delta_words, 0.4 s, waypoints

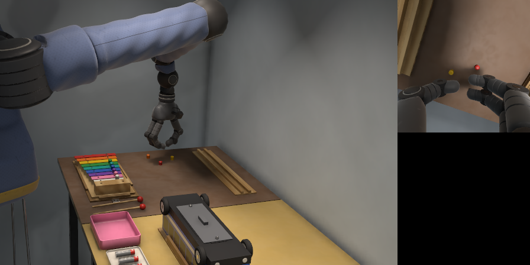R -92 661 1862, -1 100 -1, -75 -2 -66, 15, tips 0 -20 159, 15 18 160, -15 17 160. Base. Camera 719, 2 31 95, 100 -6 0

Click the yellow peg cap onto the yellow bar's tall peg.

R right 28 down 22 away 22 tipright 1t500500500i500500500m500500500 B500500500
